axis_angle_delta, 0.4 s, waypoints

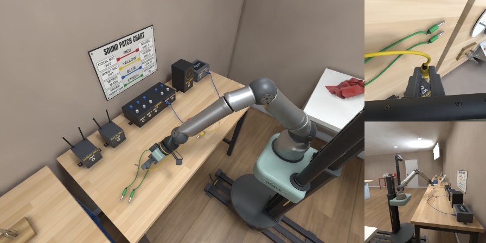R 524 579 108, 37 67 -64, -32 74 59, 12. Base. Camera 130 800 878, 42 -52 -74, -77 -63 1

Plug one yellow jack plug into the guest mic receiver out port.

position: -0.1 2.4 0.6; rotation: 0.27 0.37 -0.89 4.5; gripper: 0.0
base: 0.0 0.0 0.0
